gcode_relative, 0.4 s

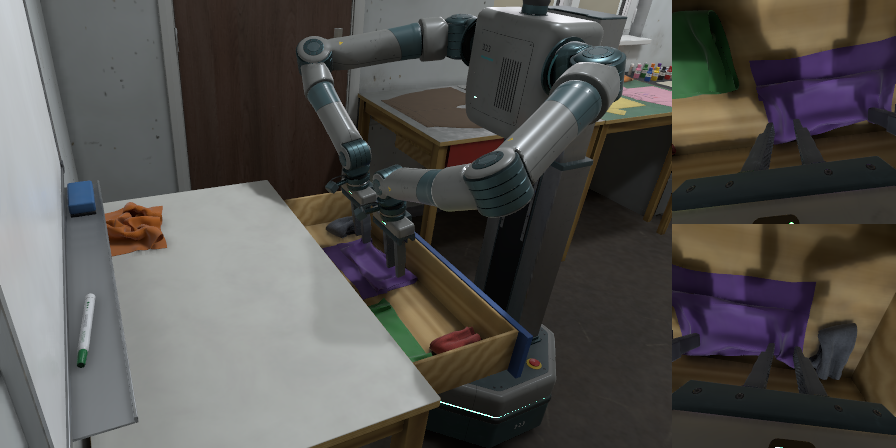R 432 -98 699, -17 1 -99, -1 -100 0, 35. L 432 83 700, -17 0 -98, 0 -100 0, 36. Base. Camera 1106 1020 1469, -40 -77 -49, -90 44 5

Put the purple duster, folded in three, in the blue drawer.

T1 G91 G1 X1.7 Y-3.9 Z14.8 A0.0 B-1.1 C0.0 S43.1
T2 G91 G1 X1.6 Y4.5 Z14.8 A-0.1 B-0.8 C0.0 S43.6
